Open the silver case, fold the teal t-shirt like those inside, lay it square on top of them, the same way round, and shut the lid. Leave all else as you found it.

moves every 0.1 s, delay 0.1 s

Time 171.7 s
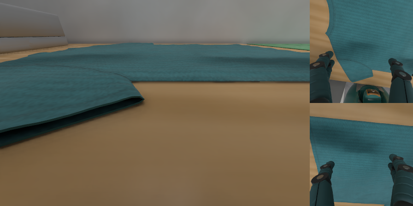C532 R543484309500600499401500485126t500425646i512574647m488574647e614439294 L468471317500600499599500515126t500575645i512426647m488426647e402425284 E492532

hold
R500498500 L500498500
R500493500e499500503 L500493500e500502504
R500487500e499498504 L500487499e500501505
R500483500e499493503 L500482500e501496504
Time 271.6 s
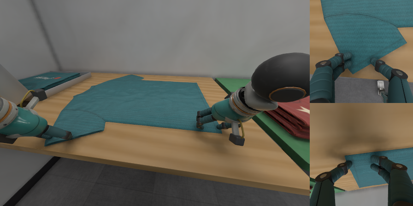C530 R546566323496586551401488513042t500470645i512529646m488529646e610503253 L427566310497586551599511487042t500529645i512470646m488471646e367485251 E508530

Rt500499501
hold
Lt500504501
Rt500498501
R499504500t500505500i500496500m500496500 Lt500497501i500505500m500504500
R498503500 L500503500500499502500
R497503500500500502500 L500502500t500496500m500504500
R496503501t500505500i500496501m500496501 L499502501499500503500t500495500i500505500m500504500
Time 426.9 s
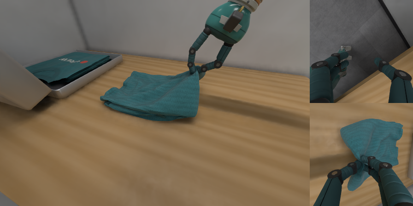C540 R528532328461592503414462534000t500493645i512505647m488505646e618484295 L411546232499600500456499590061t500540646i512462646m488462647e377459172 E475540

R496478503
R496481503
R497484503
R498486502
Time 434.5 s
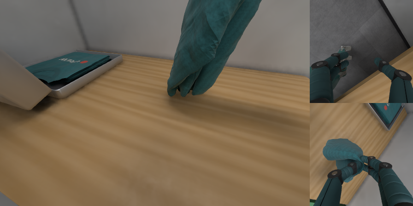C540 R530465331476592532470462587000t500493645i512505647m488505646e607451302 L411546232499600500456499590061t500540646i512462646m488462647e377459172 E475540

R502496500500514500500e497489499
R502495499500514500500e498488498
R502496499500514500500e497490499
R502497499500514500500e497490499
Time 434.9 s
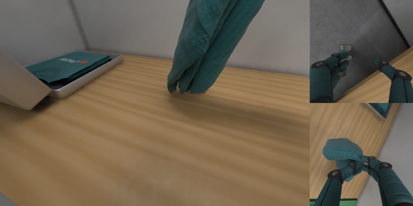C540 R531464331483592536489462592000t500493645i512505647m488505646e606446302 L411546232500600500456499590061t500540646i512462646m488462647e377459172 E475540

R502497499500514500500
R502497500500513500500e495491500
R501497500500513500500e497490499
R502497500500513500500e496488498
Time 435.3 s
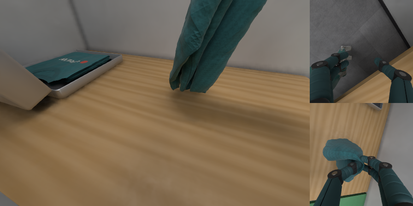C540 R532463331492592539510462592000t500493645i512505647m488505646e604442302 L411546232500600500456499590061t500540646i512462646m488462647e377459172 E475540

R502498499500513500500e498488497
R502497499501513501500
R502498499500512500500e497489497
R502498500500512500500
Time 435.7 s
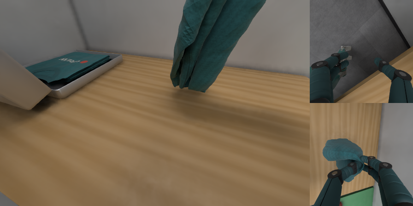C540 R534462331499592540527462588000t500493645i512505647m488505646e603437301 L411546232499600501456499590061t500540646i512462646m488462647e377459172 E475540

R502497500500512500500e496490498
R502500500500511500500
R502498499500511500500e496490498
R501498499500511500500e496487496
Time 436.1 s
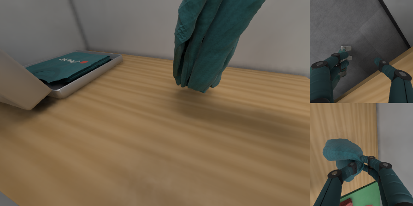C540 R534461331505592540540462583000t500493645i512505647m488505646e601433300 L411546232500600500456499590061t500540646i512462646m488462647e377459172 E475540

R502498499500510500500
R502497499500509500500e497493498
R502500500500510500500e496492498
R501499500500509500500
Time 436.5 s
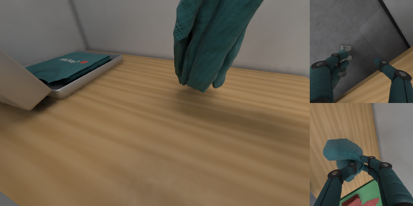C540 R536461331512592538554462575000t500493645i512505647m488505646e599430299 L411546232499600500456499590061t500540646i512462646m488462647e377459172 E475540

R501499500500508500500e497493498
R502500500500508500500
R502499500500508500500e496493498
R501499500500507500500
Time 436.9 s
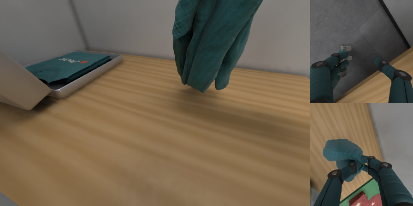C540 R536461331516592536561462569000t500493645i512505647m488505646e598427298 L411546232500600500456499590061t500540646i512462646m488462647e377459172 E475540

R501499499501506500500
Re500498499
R500500500500501500500
hold
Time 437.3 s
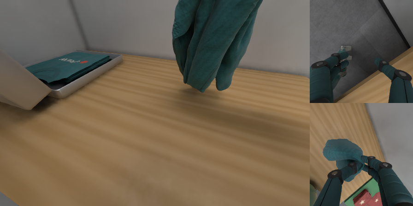C540 R536461331518592536565462566000t500493645i512505647m488505646e597426298 L411546232500600500456499590061t500540646i512462646m488462647e377459172 E475540

hold
hold
hold
R500499500
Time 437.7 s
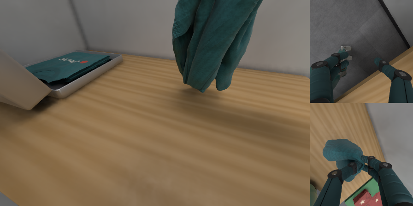C540 R536461331518592536565462566000t500493645i512505647m488505646e597426298 L411546232500600500456499590061t500540646i512462646m488462647e377459172 E475540

hold
R499499501
hold
R500500500
hold
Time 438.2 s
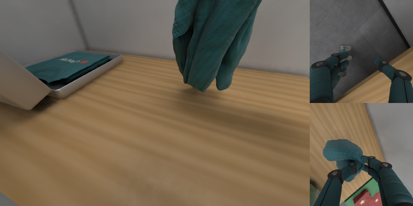C540 R536461331518592536565462566000t500493645i512505647m488505646e597426298 L411546232500600500456499590061t500540646i512462646m488462647e377459172 E475540

E500497
E493481
E481451
E467419
E459399
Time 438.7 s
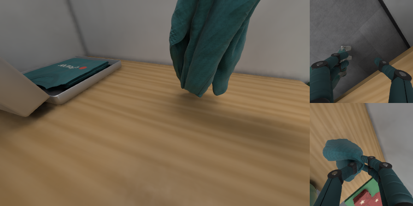C534 R532463332516592537562462568000t500493645i512505647m488505646e594428301 L411549228500600500453499588061t500540646i512462646m488462647e379461166 E472534

E459399
E467420
hold
hold
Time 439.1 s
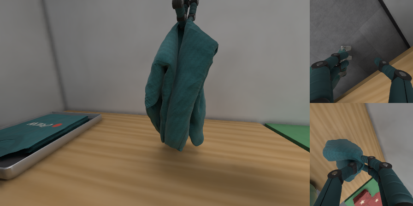C510 R514472336510592539550462578000t500493645i512505647m488505646e580437316 L413557213499600500439499579061t500540646i512462646m488462647e392470147 E463510

hold
hold
hold
hold
hold
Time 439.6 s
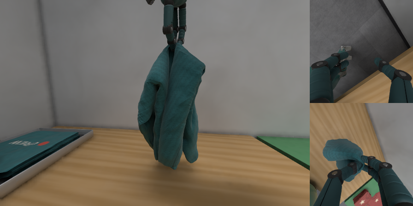C508 R513472336509592539549462578000t500493645i512505647m488505646e580438317 L413558212499600500438499578061t500540646i512462646m488462647e393471146 E462508

hold
R499499500
R497499500 B500499498
R494500499500499500500 B499498496
R492500499 B498497494
R489500499500499500500 B497497492
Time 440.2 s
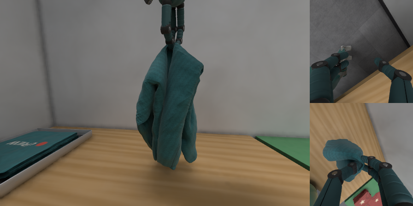C508 R510472336509592539548462579000t500493645i512505647m488505646e577437318 L413558212499600500438499578061t500540646i512462646m488462647e392471145 E462508

R486499499500498500500 B497496490
R483499498500497500500 B497495489
R480500498500497500500 B496494487
R479500498500497500500 B496493485
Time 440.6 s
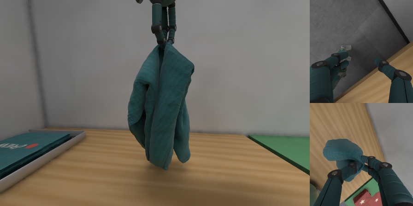C508 R503472335508592539545462581000t500493645i512505647m488505646e570436319 L413558212499600500438499578061t500540646i512462646m488462647e393471145 E462508

R477500497500497501500 B495492483
R474499497500496501500e479495499 B495491482
R472500496500496500500e476494498 B494491481
R471499495500496500500 B494491479
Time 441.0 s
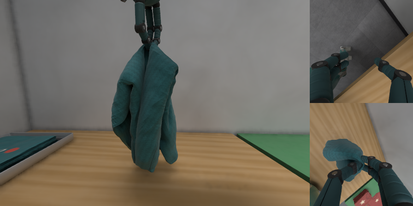C508 R491473333505592539541462583000t500493645i512505647m488505646e560435319 L413558212499600500438499578061t500540646i512462646m488462647e393471145 E462508

R470501494500495500500 B493490478
R469499493501495500500 B493490478
R468499493500495500500 B493490477
R467499492500495501500 B493489476
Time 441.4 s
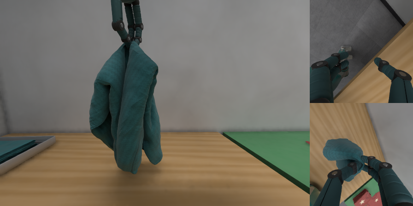C508 R477472330503592540534462586000t500493645i512505647m488505646e548434318 L413558212499600500438499578061t500540646i512462646m488462647e392471145 E462508

R466500491500495501500 B493489476
R467500491500495500500 B493489476
R467500491500495500500 B493489476
R467499489501495500500 B493489476
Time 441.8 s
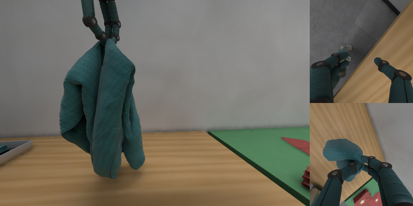C508 R465473327500592539529462588000t500493645i512505647m488505646e537435314 L413558212499600500438499578061t500540646i512462646m488462647e393471146 E462508

R468499489501495500500e473498488 B493489476
R469500489500495500500e474498487 B493489476
R471500489500496501500 B493490477
R471499488500496501500 B493490478
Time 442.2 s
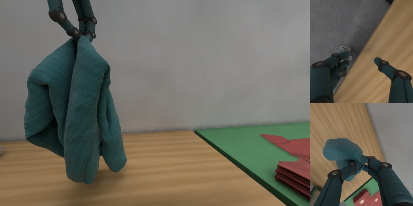C508 R451472322497592540523462590000t500493645i512505647m488505646e525434309 L413558212499600500438499578061t500540646i512462646m488462647e393471146 E462508

R473500488500496500500 B494491480
R475500489500496500500 B495491481
R476499490500496500500 B495492482
R478500490500496500500 B495492483
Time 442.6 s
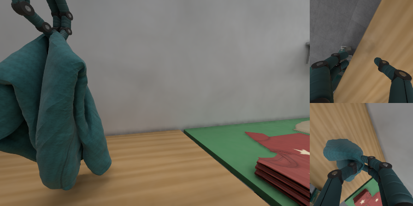C509 R439472316495592539517462591000t500493645i512505647m488505646e514436303 L413558212499600500438499578061t500540646i512462646m488462647e392471145 E462508

R481500490501497500500 B495493485
R484499491501498501500 B496494487
R485499493500498500500 B497495488
R487500494500498500500 B497495490
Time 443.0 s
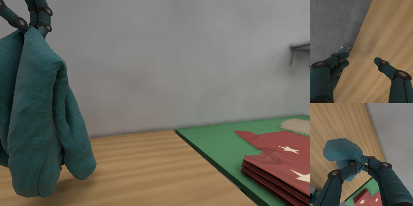C508 R433472313493592539514462591000t500493645i512505647m488505646e508437298 L413558212499600500438499578061t500540646i512462646m488462647e392471146 E462508

R490500495500498500500 B498496492
R494499496 B498497494
R496499498 B499499496
R497500498
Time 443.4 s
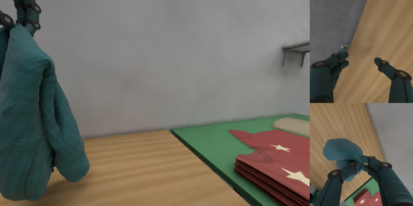C508 R429472312492592539512462592000t500493645i512505647m488505646e505438295 L413558212499600500438499578061t500540646i512462646m488462647e392471146 E462508

R498500499
hold
hold
hold
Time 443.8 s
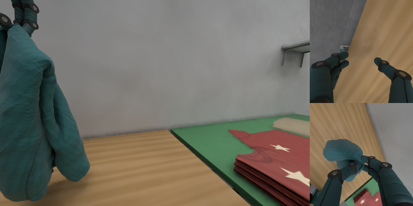C508 R429472311492592539512462592000t500493645i512505647m488505646e505438295 L413558212499600500438499578061t500540646i512462646m488462647e393471146 E462508

hold
hold
hold
hold
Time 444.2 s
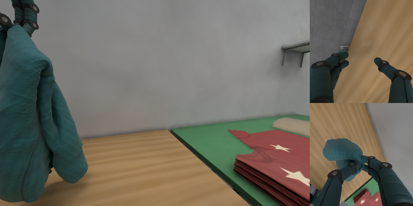C508 R429472311493592539512462592000t500493645i512505647m488505646e505438295 L413558212499600500438499578061t500540646i512462646m488462647e393471146 E462508

hold
hold
hold
hold
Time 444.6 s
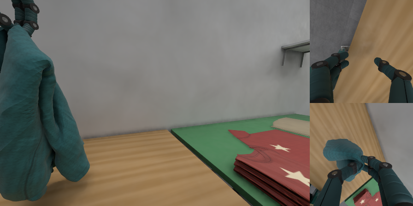C508 R429472311493592539512462592000t500493645i512505647m488505646e505438295 L413558212499600500438499578061t500540646i512462646m488462647e393471146 E462508

hold
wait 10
E508499
E532498
E565496
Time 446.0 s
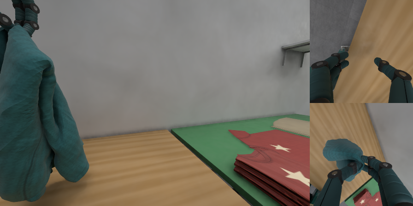C508 R432472314494592540516462591000t500493645i512505647m488505646e508438295 L412558215499600500441499580061t500540646i512462646m488462647e390471150 E464508

E595494
E610494
E606494
E582495
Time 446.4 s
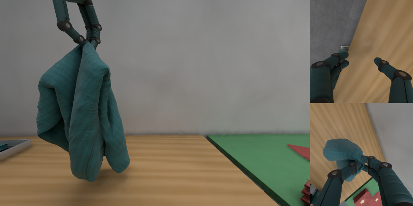C507 R467473333508592539547462579000t500493645i512505647m488505646e531438288 L413559248500600501473499596061t500540646i512462646m488462647e368471195 E485507

hold
hold
hold
hold
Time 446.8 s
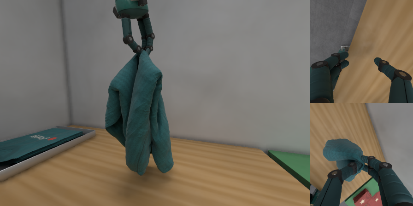C506 R490473338517592536563462567000t500493645i512505647m488505646e543438280 L419559267500600501495499600061t500540646i512462646m488462647e364472225 E498506

hold
hold
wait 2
R501498498501500501500 L502492503502499498500t500504500i500495500m500495500
R502497497501500502500 L504484507503498497500
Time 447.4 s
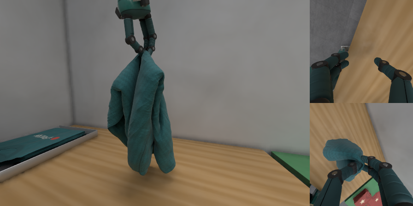C506 R491473337516591537564462567000t500493645i512505647m488505646e544438280 L420557268501600502494498600064t500541646i512460647m488460647e364471224 E498506

R503497496501500502500 L505480509503497496500t500504500
R503500497500500503500 L507480509503496495500
R503501497500500503500 L507479510504496494500
R503501496501501503500 L508477510504496494500
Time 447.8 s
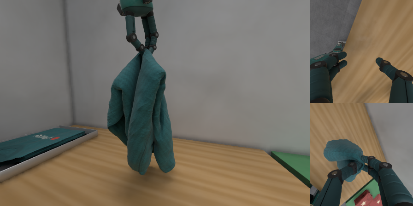C506 R492473336513592538566464566000t500493645i512505647m488505646e548438281 L423548272508599508489493599070t500544646i512457646m488457647e364467221 E498506

R504500496501501503500 L509475511504496494500
R504500496500500504500 L510474511504496493500
R504501496500500504500 L511473512504495493500
R504501495501500504500 L511472513505495493500
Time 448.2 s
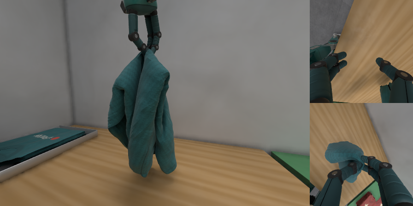C506 R494473334508592538568467566000t500493645i512505647m488505646e554438281 L427536277517597515481489597070t500544646i512457646m488457647e364463219 E498506

R504501495501501504500 L512471513505495492500
R505500495501501504500 L513470512505494492500
R505501495501500505500 L514470513505494492500
R505501495501500505500 L515470513505495492500
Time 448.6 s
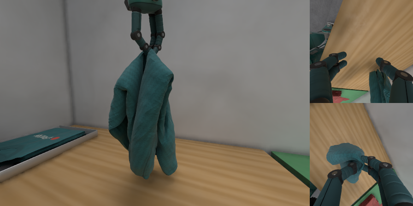C506 R496474332502592540570470565000t500493645i512505647m488505646e561438282 L433524283526593524471484594070t500544646i512457646m488457647e365460217 E498506

R505501495500500505500 L516470513505495491500
R504501495501500504500 L516470513504495490500
R505501495501501504500 L516470513502496490500
R505501495501501505500 L517471512502497490500
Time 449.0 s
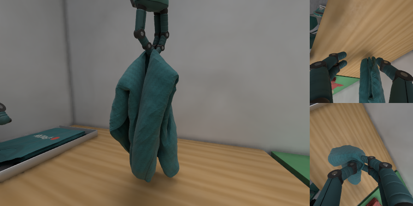C506 R497474330497591541572474564000t500493645i512505647m488505646e567439282 L439512288536588530463484592070t500544646i512457646m488457647e365458218 E498506

R505501496501500505500 L519472512502497489500
R505501495501500504500 L519472512502497489500
R504501495500500504500 L519472512501497489500e503497510
R504501495500500504500 L519473511501497490500
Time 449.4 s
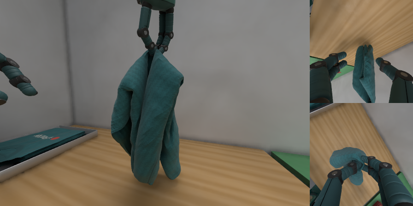C506 R499475328491590542574478563000t500493645i512505647m488505646e573440281 L448500294548581534457488590070t500544646i512457646m488457647e366458222 E498506

R504501496501501504500 L520474510502497490500
R505500496501501504500 L520475510502497490500
R504501495501500504500 L519476509501497491500
R504501496501500504500 L519478509501498491500
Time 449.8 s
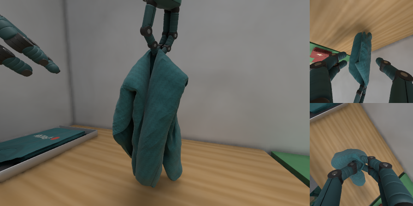C506 R501475326486589543576482562000t500493645i512505647m488505646e579441281 L457487298558572538451493587070t500544646i512457646m488457647e368458227 E498506

R504501496501500504500 L519479508502498491500
R504500496501500504500 L518480508502498492500
R503500496500500503500 L516482507501498493500
R503500497500501502500e507498497 L515484506501498493500
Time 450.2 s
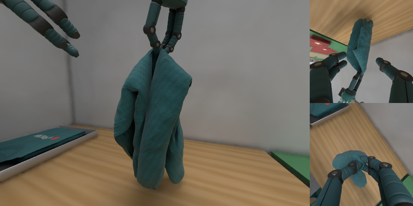C506 R503476325482588544577485562000t500493645i512505647m488505646e583442280 L464480302564565541448497586070t500544646i512457646m488457647e369458232 E498506

R502501498500500502500e507499497 L514486505501498494500
R502500498501500502500 L512488504501498495500
R502499498 L507492503
R501501499500500501500 L502498501
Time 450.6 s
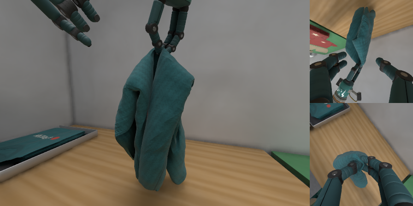C506 R504476324480587545578486562000t500493645i512505647m488505646e586442279 L469475303567560543446500584070t500544646i512457646m488457647e371458236 E498506

hold
hold
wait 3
R500500500 L500501501
hold
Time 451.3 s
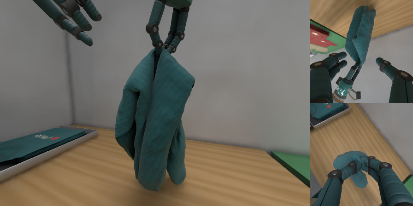C506 R504476324479587545578487562000t500493645i512505647m488505646e586442279 L469475303567560543446499584070t500544646i512457646m488457647e371458236 E498506

hold
R500500500
L500500500
hold
L502501500500499500500t500497500i500502500m500502500
L506504499500496500500t500488499i500509500m500509499
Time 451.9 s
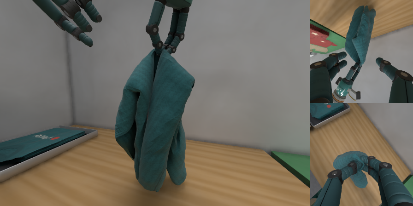C506 R504476324479587545578487562000t500493645i512505647m488505646e586442279 L469475304567560544446499584069t500544646i512457646m488457647e371458236 E498506

L510506499500494499500t500496500i500503500m500503500
L513507499500493499500t500487498i500511499m500511499
L515509501500492500500t500505500i500498500m500498500
L516511502499491500500t500505500m500497500
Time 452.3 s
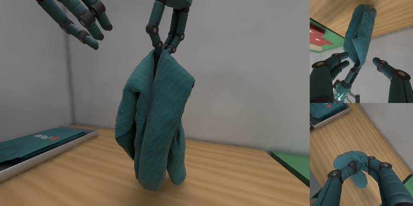C506 R504476324479587545578487562000t500493645i512505647m488505646e586442279 L474478304562560550437500578051t500533645i512465646m488466646e373457240 E498506

L516512503499490500500
L516512504500489500500e513496520
L516513506500490500500
L516514507500491500500
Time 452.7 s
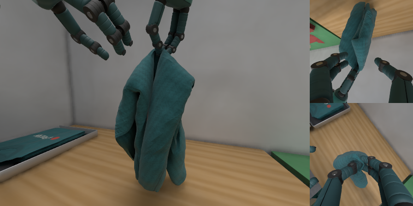C506 R504476324479587545578487562000t500493645i512505647m488505646e586442279 L481484306554561558426500568063t500540645i512461646m488461646e378456249 E498506

L515514508500493499500
L513514510
L512514512500499500500
L510513514
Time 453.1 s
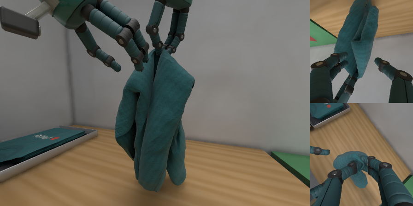C506 R504476324479587545578487562000t500493645i512505647m488505646e586442279 L487490310551560562422500563063t500541645i512461646m488461646e384459258 E498506

L509512513
L508511512
L506508509
hold
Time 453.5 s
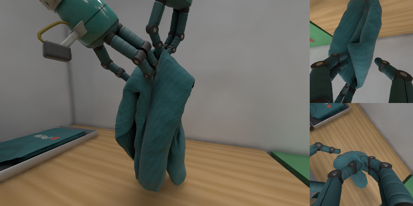C506 R504476324479587545578487562000t500493645i512505647m488505646e586442279 L490494316550560562422500563063t500541645i512461646m488461646e388463263 E498506

hold
hold
hold
Lt500496500i500504500m500504500
L501501501t500495500i500505500m500505500
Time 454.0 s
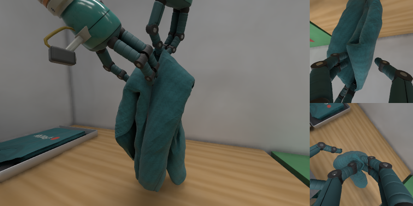C506 R504476324479587545578487562000t500493645i512505647m488505646e586442279 L490494316550560562422500563062t500540645i512461647m488461646e388463263 E498506

Li500505500m500505500
L501501501t500495500i500505500m500505500
L501501500t500495500i500505500m500505500
L502501500i500505500m500505500
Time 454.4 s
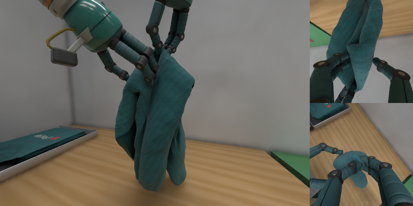C506 R504476324479587545578487562000t500493645i512505647m488505646e586442279 L491495316550560562422500563048t500533645i512468647m488468647e388463263 E498506

L502501501t500495500i500505500m500505500e502497501
L501501501t500496500i500505500m500505500
L501501501t500496500i500505500m500505500
Lt500496500i500505500m500505500
